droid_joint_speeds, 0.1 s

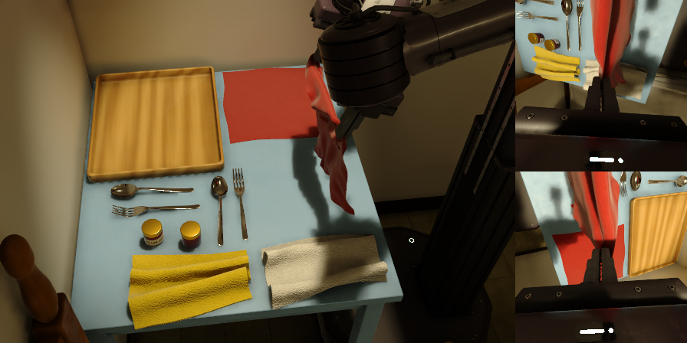R joints -35 28 -16 144 -18 -83 -40, 295 -156 281, 34 1 -94, 94 0 34, 2. L joints 84 18 -114 133 -84 -40 118, 296 72 281, 34 0 -94, -94 0 -34, 2. Torso joints 944. Base. Camera 548 810 1039, -8 -65 -75, -99 12 0

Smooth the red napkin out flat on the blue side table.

[-0.06, 0.12, -0.09, -0.16, 0.00, 0.06, 0.12, 0.97, 0.02, -0.05, -0.27, -0.14, 0.46, 0.12, -0.26, 0.97, 0.003, 0.000, 0.000, 0.00]
